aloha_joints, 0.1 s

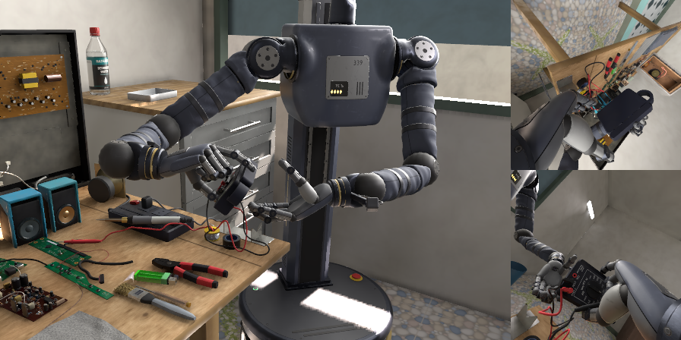R joints 7 55 8 79 139 -85 -84, 465 -376 868, 25 72 -65, 20 62 76, 48, tips 15 9 125, 15 100 123, 6 45 63, -10 43 56, -22 42 51. L joints 30 -6 -54 77 93 -42 104, 427 -293 848, -12 -84 53, -3 54 84, 95, tips 15 9 124, 21 -100 126, 4 -102 126, -13 -103 122, -28 -102 103. Torso joints 576. Camera 1251 -515 1170, -92 22 -32, 22 98 2
[0.527, -0.101, -0.936, 1.339, 1.629, -0.732, 1.816, 0.99, 0.015, 0.009, 0.124, 0.021, -0.100, 0.126, 0.004, -0.102, 0.126, -0.013, -0.103, 0.122, -0.028, -0.102, 0.103, 0.117, 0.964, 0.134, 1.381, 2.422, -1.482, -1.466, 0.50, 0.015, 0.009, 0.125, 0.015, 0.100, 0.123, 0.006, 0.045, 0.063, -0.010, 0.043, 0.056, -0.022, 0.042, 0.051, 0.576]

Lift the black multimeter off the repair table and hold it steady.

[0.573, -0.150, -0.943, 1.205, 1.807, -0.800, 1.719, 1.00, 0.015, 0.009, 0.124, 0.021, -0.103, 0.125, 0.004, -0.102, 0.125, -0.013, -0.103, 0.122, -0.028, -0.102, 0.103, 0.256, 0.954, 0.026, 1.308, 2.420, -1.601, -1.468, 0.34, 0.018, 0.057, 0.111, 0.022, 0.029, 0.106, 0.006, 0.045, 0.063, -0.010, 0.044, 0.056, -0.021, 0.042, 0.051, 0.575]
